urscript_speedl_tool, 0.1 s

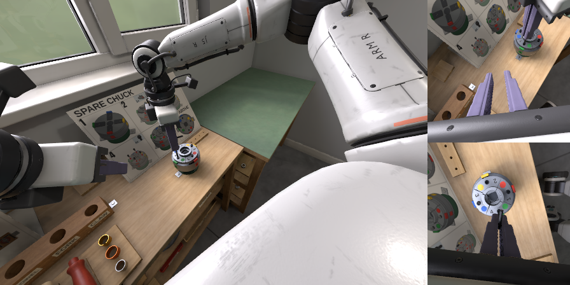R -132 348 329, -1 100 -1, 40 0 -92, 5. L -218 263 178, -4 84 54, 100 0 7, 23. Base. Camera 505, 0 71 70, 100 0 0

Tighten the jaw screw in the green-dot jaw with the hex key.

speedl(in_tool([0.000, 0.000, 0.000, -0.04, 0.00, -2.16]), a=5) # right
rq_move(255) # right
speedl(in_tool([0.000, 0.000, 0.000, 0.00, 0.00, 0.00]), a=5) # left
rq_move(210) # left
set_base([0.000, 0.000, 0.00])
